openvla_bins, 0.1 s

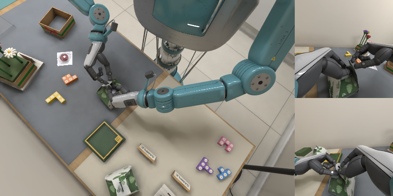R -152 -69 629, 46 78 44, -76 59 -27, 0, tips 15 36 124, 16 57 125, 6 44 75. L -139 -38 651, -56 -47 68, 78 -56 26, 0, tips 16 -39 124, 18 -51 125, 7 -45 62. Base. Camera 705, 9 -32 -94

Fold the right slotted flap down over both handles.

128 128 128 128 128 128 1 128 128 128 128 128 128 128 128 128 128 128 128 128 128 128 0 128 128 128 128 128 128 128 128 128 128 128 128
